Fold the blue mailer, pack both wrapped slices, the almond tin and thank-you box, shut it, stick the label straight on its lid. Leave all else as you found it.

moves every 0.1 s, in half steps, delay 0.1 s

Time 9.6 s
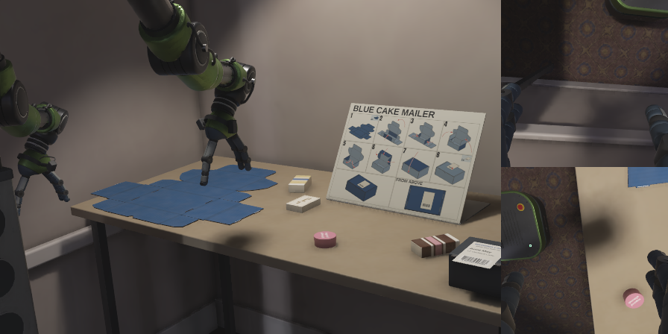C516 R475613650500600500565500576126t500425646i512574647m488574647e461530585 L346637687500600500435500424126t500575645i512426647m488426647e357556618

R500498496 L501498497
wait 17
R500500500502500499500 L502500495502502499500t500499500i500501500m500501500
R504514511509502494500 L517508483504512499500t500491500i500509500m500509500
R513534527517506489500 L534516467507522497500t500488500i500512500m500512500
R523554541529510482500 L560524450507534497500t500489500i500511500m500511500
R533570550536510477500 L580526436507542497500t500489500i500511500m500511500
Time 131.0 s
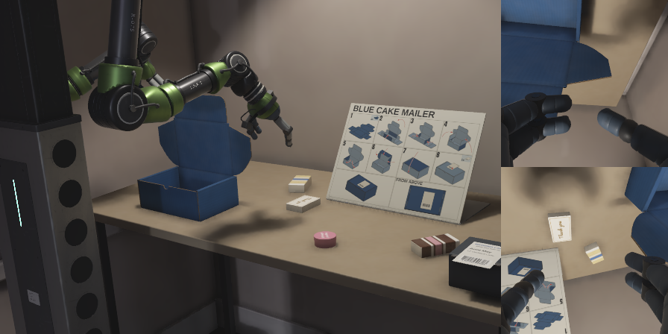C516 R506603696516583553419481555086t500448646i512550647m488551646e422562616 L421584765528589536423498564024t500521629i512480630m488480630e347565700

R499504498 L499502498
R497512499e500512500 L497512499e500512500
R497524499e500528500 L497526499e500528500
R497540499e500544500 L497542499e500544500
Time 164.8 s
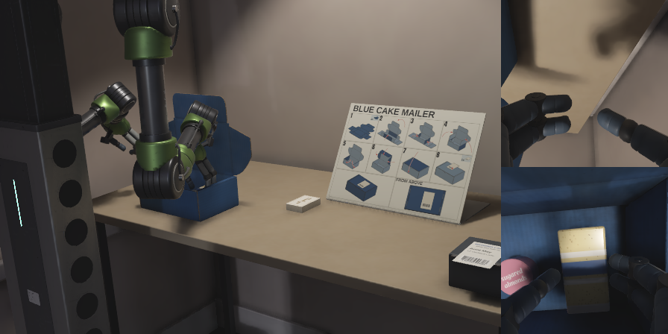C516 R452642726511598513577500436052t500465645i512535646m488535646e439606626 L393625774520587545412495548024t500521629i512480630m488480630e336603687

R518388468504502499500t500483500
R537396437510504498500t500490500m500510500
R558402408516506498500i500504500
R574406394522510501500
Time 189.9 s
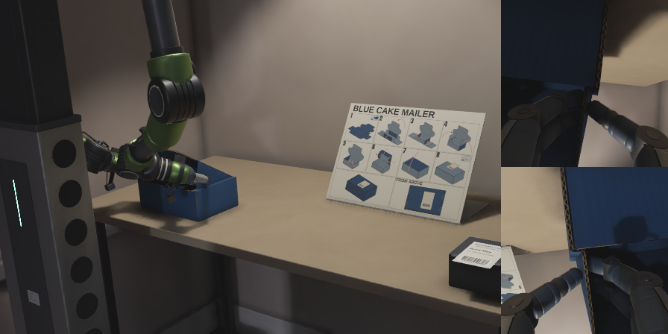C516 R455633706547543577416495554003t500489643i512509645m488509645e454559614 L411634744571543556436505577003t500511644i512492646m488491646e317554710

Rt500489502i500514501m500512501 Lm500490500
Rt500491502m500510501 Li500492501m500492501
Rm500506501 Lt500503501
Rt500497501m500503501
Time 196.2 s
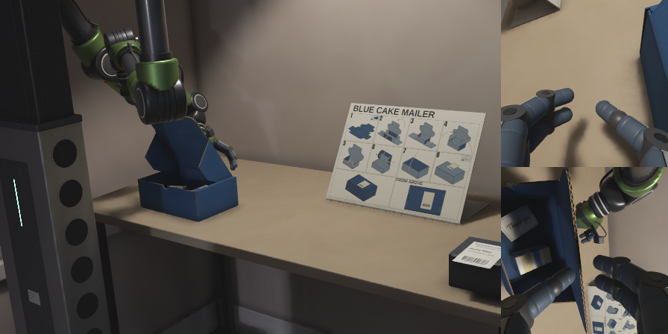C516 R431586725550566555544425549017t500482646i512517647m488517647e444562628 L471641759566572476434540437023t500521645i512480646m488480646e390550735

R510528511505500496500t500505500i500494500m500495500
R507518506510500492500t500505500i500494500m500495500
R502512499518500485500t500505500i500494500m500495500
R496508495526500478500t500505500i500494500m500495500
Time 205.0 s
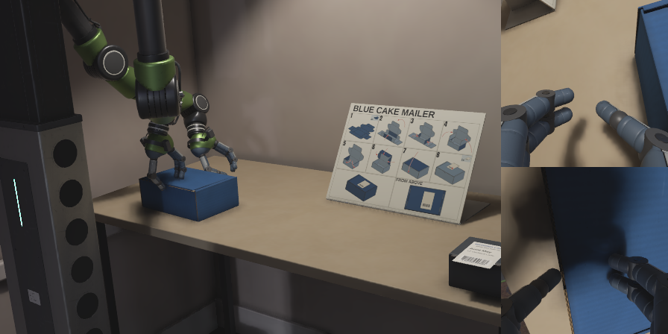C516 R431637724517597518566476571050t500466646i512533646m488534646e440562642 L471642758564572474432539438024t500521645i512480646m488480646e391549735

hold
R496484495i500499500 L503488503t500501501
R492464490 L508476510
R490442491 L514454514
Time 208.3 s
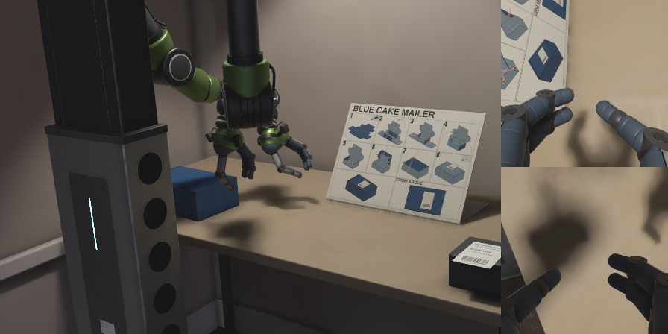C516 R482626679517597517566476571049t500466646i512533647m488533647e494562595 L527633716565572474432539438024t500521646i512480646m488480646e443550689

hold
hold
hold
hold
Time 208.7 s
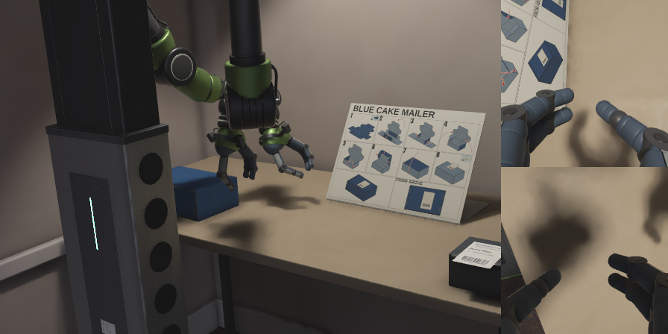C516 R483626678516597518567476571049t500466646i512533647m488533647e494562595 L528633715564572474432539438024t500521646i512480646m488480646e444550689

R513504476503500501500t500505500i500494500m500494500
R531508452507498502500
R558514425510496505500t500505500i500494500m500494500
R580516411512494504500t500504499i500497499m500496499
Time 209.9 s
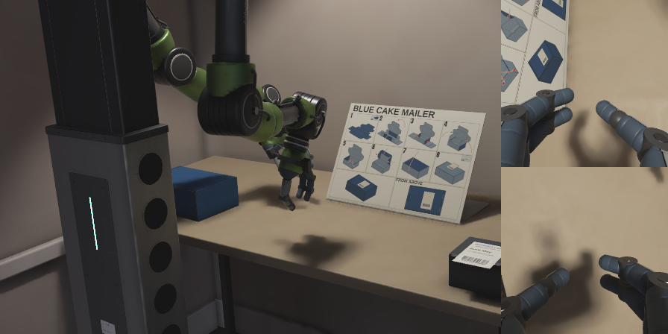C516 R522635649504594533563472572032t500475645i512524646m488524646e484560573 L527633715565572474432539438024t500521646i512480646m488480646e444550689

R625520381522496501500
R619514373525498493500
R609508364527498486500
R600506356527500481500
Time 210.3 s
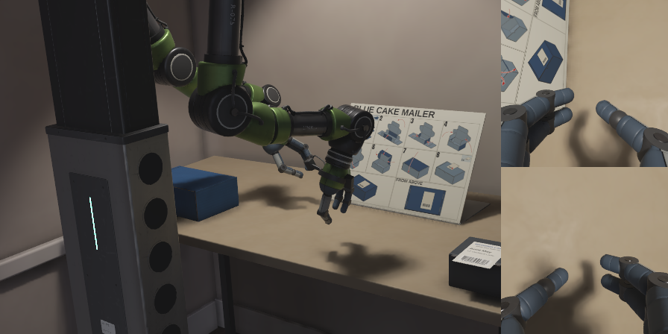C516 R542639633500590544562465570034t500474645i512525647m488525646e479561581 L527633715565572474432539438024t500521646i512480646m488480646e444550689

R595504352527500475500
R589506350528502471500
R587508348528502466500
R586510347529504464500
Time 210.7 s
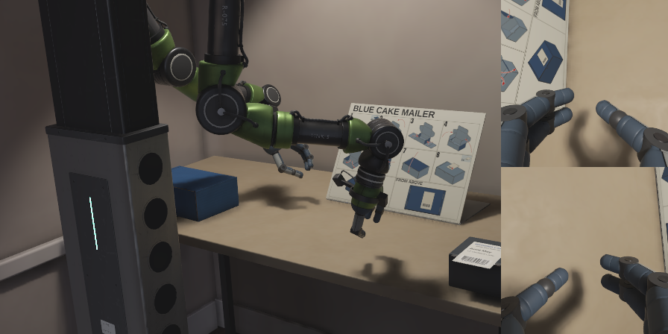C516 R558639611509581559557448563034t500474645i512525647m488525646e480561589 L527633715565572474432539438024t500521646i512480646m488480646e444550689

R586510347530508461500
R585510345532512460500
R581506344532516458500
R575500344529518457500
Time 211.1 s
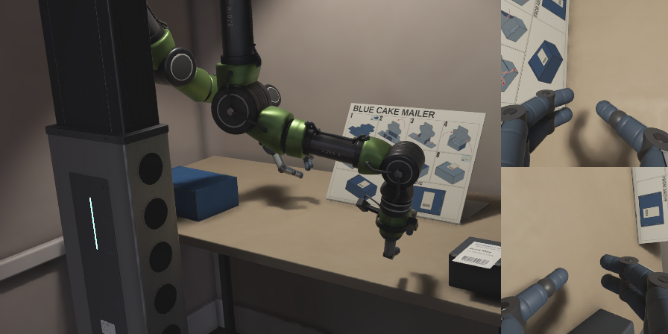C516 R572641588525565571547427550034t500474645i512525647m488525646e492562590 L527633715565572474432539438024t500521646i512480646m488480646e444550689

R564496350525520457500
R552492359521520460500
R543490375517520464500
R534490391513518467500
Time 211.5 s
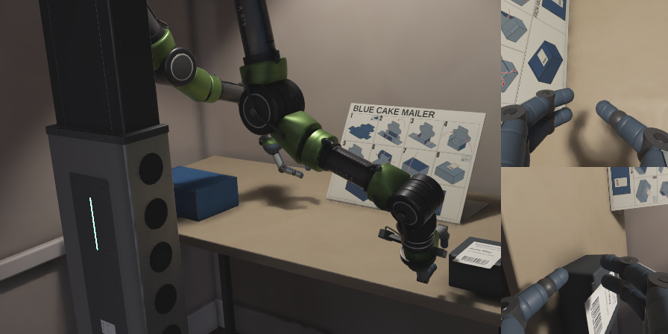C516 R584641565545545577533411533034t500474645i512525647m488525646e506561579 L528633715564572474432539438024t500521646i512480646m488480646e444550689

R531496416511518472500
R526500439511516477500
R518502463
R509500479504506492500
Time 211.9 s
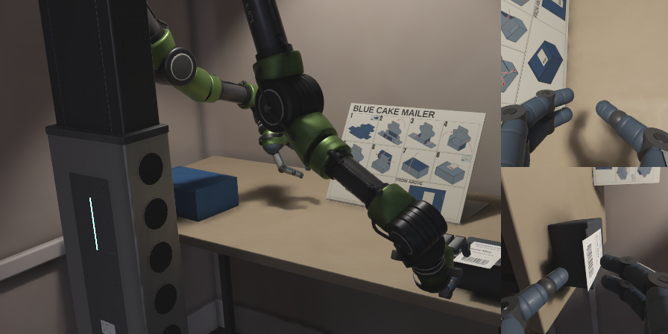C516 R590640550558531575520405523034t500474645i512525647m488525646e514557567 L527633715564572474432539438024t500521646i512480646m488480646e444550689

R502500493
hold
hold
hold
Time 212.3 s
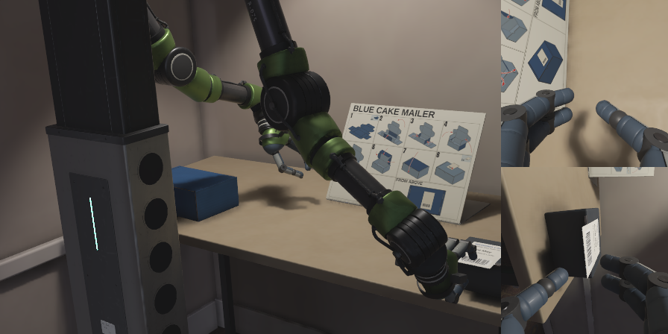C516 R591640548561528574518404521034t500474645i512525647m488525646e515556564 L528633715564572474432539438024t500521646i512480646m488480646e444550689

R513506519503500497500t500504500i500496500m500496500
R528512536507500495500t500505500i500495500
R536514546i500495500m500496500
R536510544t500505500i500495500m500496500
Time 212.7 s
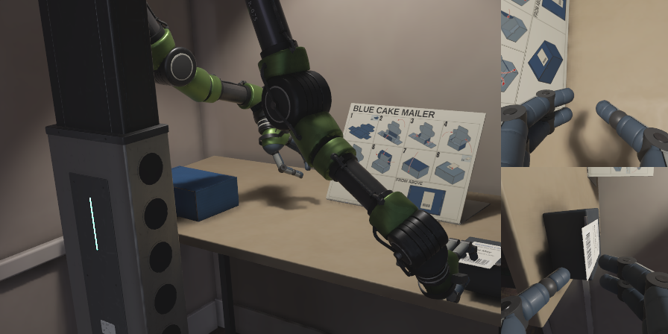C516 R593641550562526574517403520028t500477645i512522647m488522646e517556563 L527633715564572474432539438024t500521646i512480646m488480646e444550689

R527506537t500505500i500495500m500496500
R518500525t500505500i500495500m500496500
R510498515t500505500i500495500m500496500
Rt500505500i500495500m500496500
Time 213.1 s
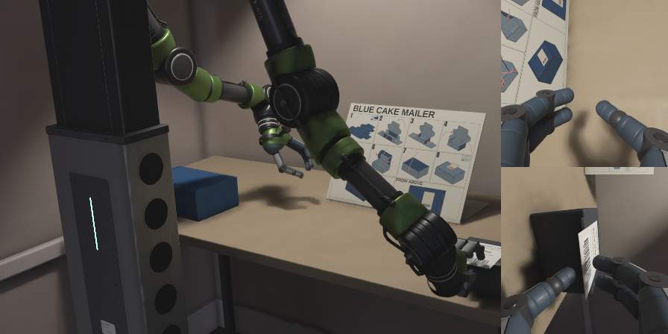C516 R598642556562524575516403519017t500483645i512516647m488518646e520555564 L528633715564572474432539438024t500521646i512480646m488480646e444550689

Rt500505500i500495500m500496500
Rt500505500i500495500m500496500
Rt500505500i500495500m500496500
Rt500505500i500494500m500496500
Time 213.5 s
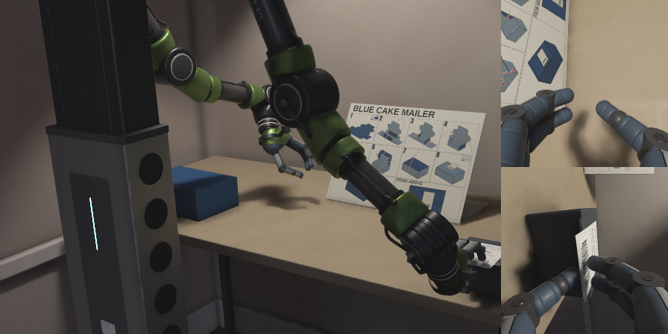C516 R599642557562524575516403519006t500489645i512511647m488513646e520555564 L527633715564572474432539438024t500521646i512480646m488480646e444550689

Rt500505500i500495500m500495500
Ri500499499m500495500
Rt500501500i500499499m500495500
Rt500505498i500494498m500498499
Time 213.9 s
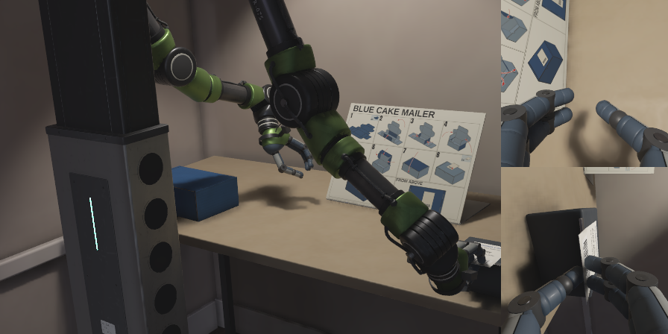C516 R599642557562524575516403519000t500492646i512508648m488509647e520555564 L527633715564572474432539438024t500521646i512480646m488480646e444550689

Rt500512494i500487495m500492496
Rt500520489i500482492m500487493
R496498501t500522487i500481491m500485492
Rt500521488
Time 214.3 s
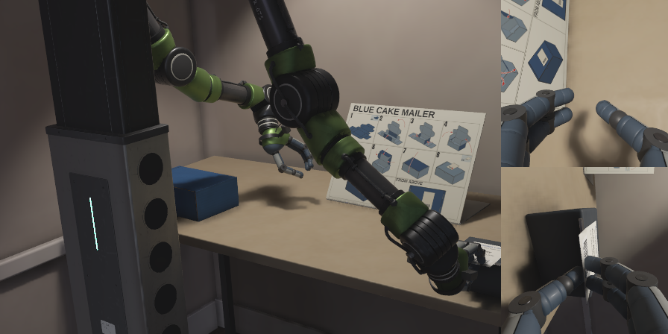C516 R599642557562524575516403518000t500494645i512507647m488507646e520555564 L528633715564572474432539438024t500521646i512480646m488480646e444550689

Rt500520489
hold
Rt500519489
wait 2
R496496501496500501500
R497490503493500505500
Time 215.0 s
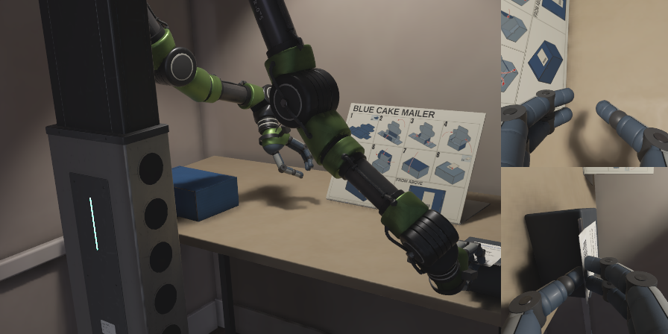C516 R599642557562524575516403518000t500495645i512507647m488507646e520555565 L528633715564572474432539438024t500521646i512480646m488480646e444550689

R500480504486500509500
R502470510482500515500
R506460515477500519500
R511450517474500522500
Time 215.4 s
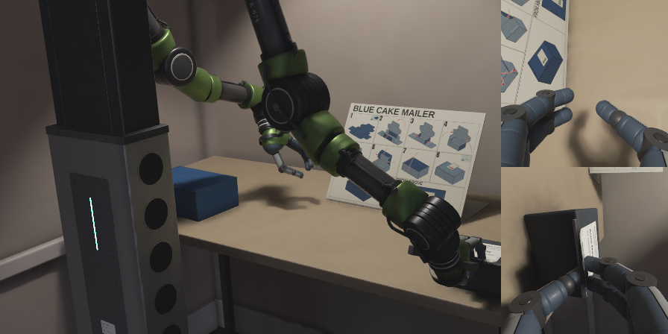C516 R599639558560533573521406525000t500495644i512506647m488507646e516558569 L528633715564572474432539438024t500521646i512480646m488480646e444550689

R515442522470500524500
R517434523470500524500
R520430525473500520500
R519430523477500517500t500511495i500488494m500491496
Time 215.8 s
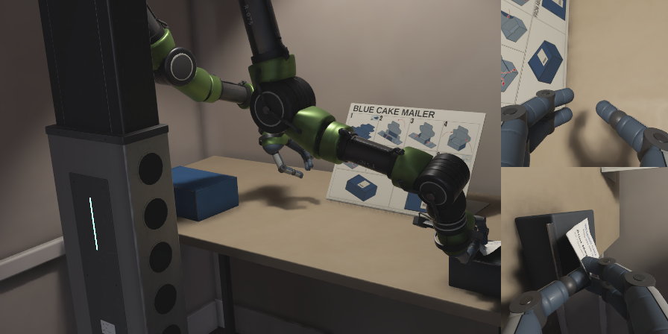C516 R601631561554551566533414539000t500498643i512504646m488505645e510560578 L527633715564572474432539438024t500521646i512480646m488480646e444550689

R517432523485500512500t500509496i500489495m500493497
R514432520493500505500
R509428514503500497500
R505430507512500491500
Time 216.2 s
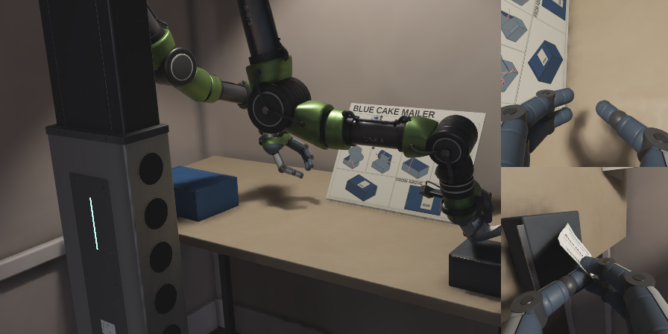C516 R604621565551560561538420546000t500497644i512504646m488505645e509561581 L528633715564572474432539438024t500521646i512480646m488480646e444550689

R499446503512500491500
hold
hold
hold
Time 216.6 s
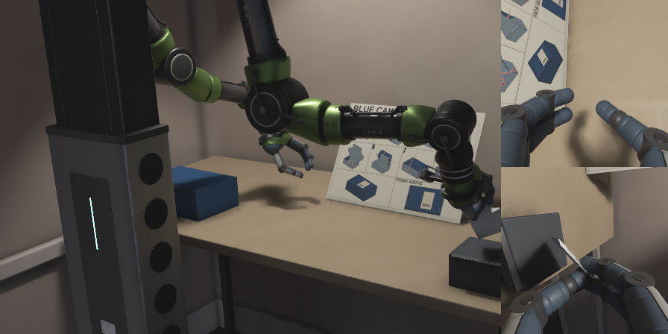C516 R605613565553555564535417542000t500497644i512504646m488505645e508561581 L527633715564572474432539438024t500521646i512480646m488480646e444550689

hold
hold
R497480499 L486490503486482503500
R496462500 L474482505473462508500
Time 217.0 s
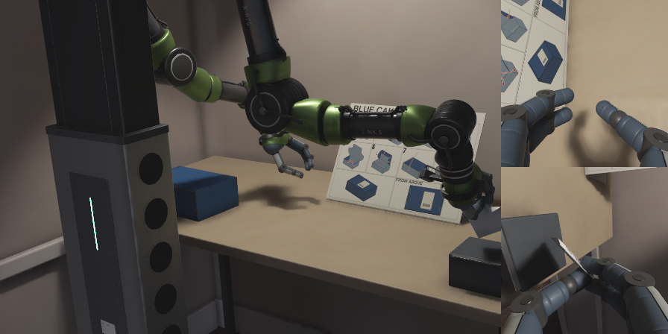C516 R605613565553555564535416542000t500497644i512504646m488505645e508561581 L528633715564572474432539438024t500521646i512480646m488480646e444550689

R497446499 L463478509459442511500
R497442499 L458476513451430512500
R498444501 L456480519445420512500
R498452501 L454480521441416513500
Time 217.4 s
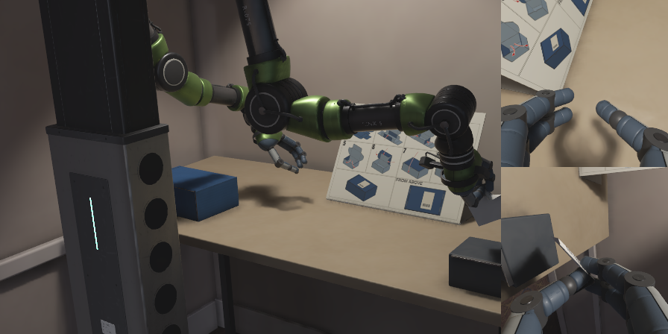C516 R605605565554555564535416542000t500497644i512504646m488505645e507561581 L523629717567571480453520414024t500521646i512480646m488480646e438553687

R498468501 L455480523435412514500
L454480521430414513500
R497492499 L456480520432416512500
L458480520436422511500
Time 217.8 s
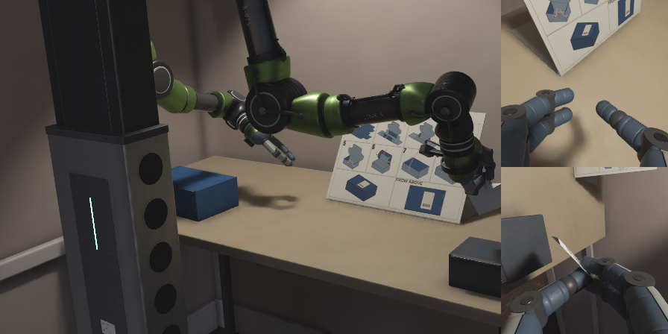C516 R605601565554555564535416542000t500497644i512504646m488505645e508561581 L516627721570571488498484401024t500521646i512480646m488480646e429557683

L463482520443428513500
L469484520451436512500
L478488517467454510500
hold
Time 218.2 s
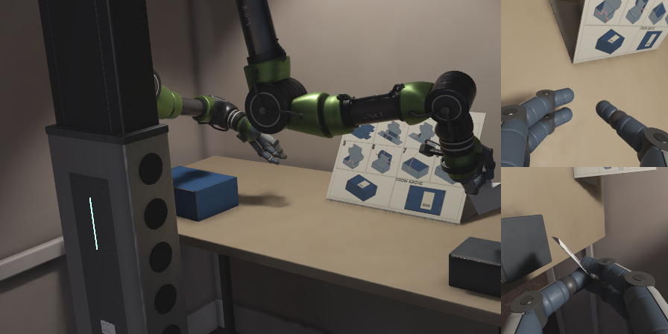C516 R605600565554555564535416542000t500497644i512504646m488505645e508561581 L511624724569572493536457417024t500521646i512480646m488480646e421560677

hold
hold
hold
hold
Rt500508496i500488494m500491496
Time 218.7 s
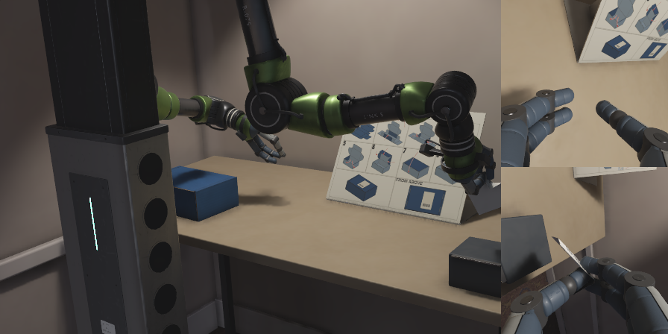C516 R605600565553555564535416542000t500497644i512504646m488505645e508561581 L510623725568573494543454422024t500521646i512480646m488480646e419560675

hold
L498500501
R497498499
L498500501
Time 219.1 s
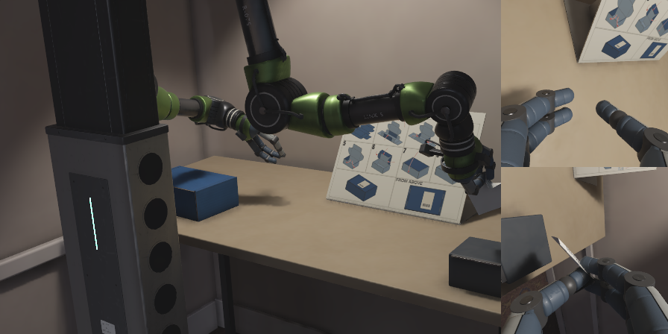C516 R605600565554555564535416542000t500497644i512504646m488505645e508561581 L510623725568573494543454422024t500521646i512480646m488480646e419560675

hold
hold
B500502500
B499510500
R496498500 B497522500
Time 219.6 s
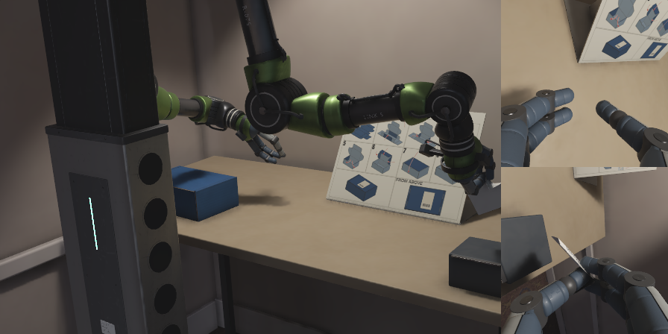C516 R605601565553555564535416542000t500497644i512504646m488505645e508561581 L510624726568573494543454422024t500521646i512480646m488480646e419560675

B495534500
B494545500
B493554501
B493560501
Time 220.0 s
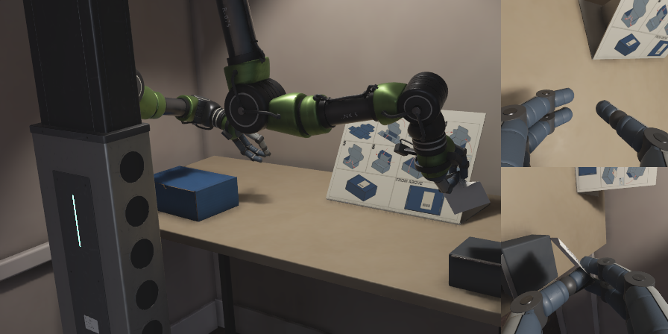C516 R591601573553555565535416542000t500497644i512504646m488505645e496561588 L497624734568573495543454422024t500521646i512480646m488480646e408560682

B492564501
B492567500
B491567500
B491565501
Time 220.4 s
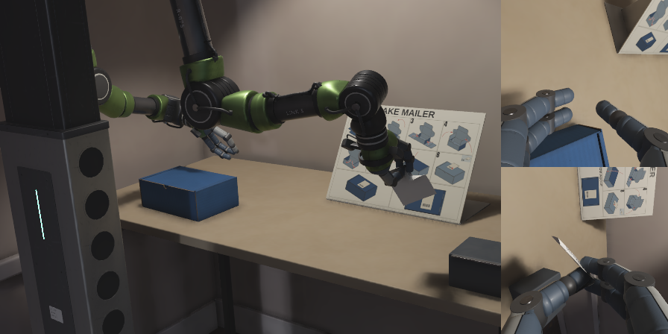C516 R568600588553555565535416542000t500497644i512504646m488505645e474561602 L473624749568573495543454422024t500521646i512480646m488480646e385560696

B492562501
B493556501
B494548500
B495539500
